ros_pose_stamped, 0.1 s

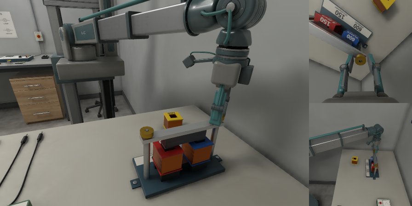R 825 316 154, 0 0 -100, -59 81 0, 39. Camera 1096 37 349, -84 33 -42, 36 93 2
pose: {position: {x: 0.8246, y: 0.3162, z: 0.1540}, orientation: {x: -0.309, y: 0.951, z: 0.000, w: 0.001}}
gripper: {position: 0.0389}

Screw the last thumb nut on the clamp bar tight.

pose: {position: {x: 0.8247, y: 0.3162, z: 0.1543}, orientation: {x: -0.326, y: 0.946, z: 0.000, w: 0.001}}
